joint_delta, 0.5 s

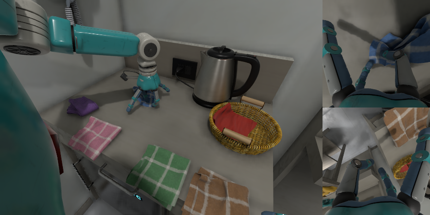R joints 100 22 -126 116 -139 39 -75, 354 -50 237, 26 22 -94, 74 57 34, 18, tips 0 -15 123, 96 0 109, 0 16 123, -96 0 109. L joints 21 53 -32 80 56 -77 -74, 425 465 144, 2 2 -100, 1 100 2, 27, tips 0 20 123, 96 0 109, 0 -20 123, -96 0 108. Torso joints 521. Base. Head 49 38. Camera 133 65 498, 52 59 -61, 75 -66 0

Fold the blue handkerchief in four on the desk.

R501499500499502499499501i500500500m500500500r500500500 L499495496490498509491501t500500500i500500500m500500500r500500500 B500500500
